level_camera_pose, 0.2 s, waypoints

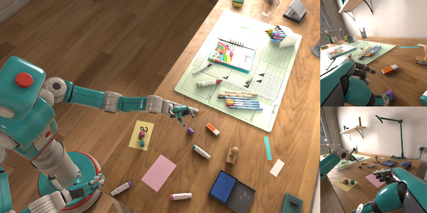R -195 804 267, 19 49 85, 98 -16 -13, 63, tips 10 -8 81, 14 69 82, 3 70 83, -8 70 80, -19 69 68. L 140 868 511, 54 73 -43, -71 12 -69, 28, tips 10 -5 82, 10 -57 83, 4 -29 49, -6 -26 43, -14 -26 39. Camera 948, 3 83 55, 100 -3 0
R451701317519549585598484487063t500500500i500500500m500500500r500500500l500500500 L535717378554573457429512431028t500500500i500500500m500500500r500500500l500500500

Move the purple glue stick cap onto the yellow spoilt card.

R451705317519549585598483487063 L535722378554572456428512431028i500500499r500500499l500500499
